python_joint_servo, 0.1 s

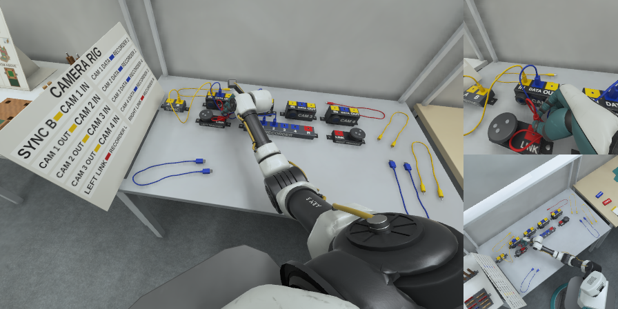R joints 36 18 69 25 -51 42, 682 -344 834, 38 51 -77, 80 -60 -1, 1, tips 15 35 124, 16 57 126, 7 45 63, -10 43 56, -22 42 51. Torso joints 311. Base. Head -29 50. Camera 89 -41 1403, 52 -31 -80, -48 -88 3
arm.servo_j([0.635, 0.314, 1.197, 0.440, -0.898, 0.729])
arm.gripper.move(0.001)
arm.move_thumb(0.015, 0.035, 0.124)
arm.move_index(0.016, 0.057, 0.126)
arm.move_middle(0.007, 0.045, 0.063)
arm.move_ring(-0.010, 0.043, 0.056)
arm.move_little(-0.022, 0.042, 0.051)
torso.move(0.311)
base.move(0.000, 0.000, 0.000)
head.move(-0.499, 0.867)

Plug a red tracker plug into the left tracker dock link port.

arm.servo_j([0.622, 0.312, 1.220, 0.433, -0.907, 0.739])
arm.gripper.move(0.000)
arm.move_thumb(0.016, 0.044, 0.122)
arm.move_index(0.017, 0.047, 0.122)
arm.move_middle(0.006, 0.045, 0.063)
arm.move_little(-0.021, 0.042, 0.052)
